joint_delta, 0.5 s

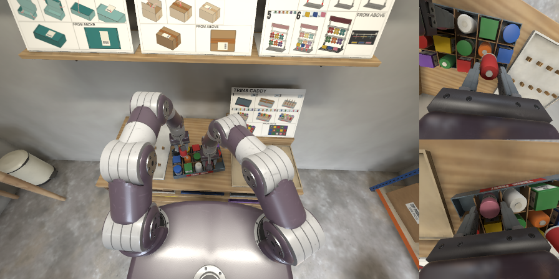R joints -29 58 32 67 2 22 15, 439 23 904, 0 1 -100, -22 98 1, 50. L joints -2 44 33 77 0 26 14, 485 175 978, 0 0 -100, -22 98 0, 41. Torso joints 893. Base. Camera 16 4 1757, 57 2 -82, 4 -100 0

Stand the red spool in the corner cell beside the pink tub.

R559411529579503482438500 L453496503506499495548489 B500500500
